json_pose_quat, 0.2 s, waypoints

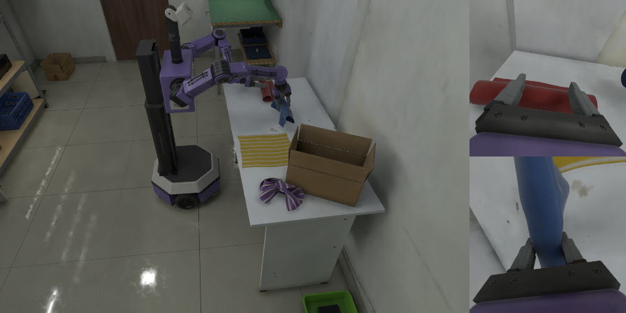R 641 -222 110, 21 2 -98, -97 -8 -21, 50. L 575 108 80, 98 -4 -21, -4 -100 0, 85. Base. Camera 240 -1696 1102, 6 73 -68, 100 -9 -1
{"right": {"position": [0.641, -0.222, 0.110], "rotation": [0.080, -0.730, 0.675, -0.072], "gripper": 0.050}, "left": {"position": [0.575, 0.108, 0.080], "rotation": [0.011, 0.777, -0.015, 0.629], "gripper": 0.085}, "base": [0.000, 0.000, 0.000]}

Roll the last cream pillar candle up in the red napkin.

{"right": {"position": [0.624, -0.239, 0.119], "rotation": [0.078, -0.730, 0.675, -0.071], "gripper": 0.040}}
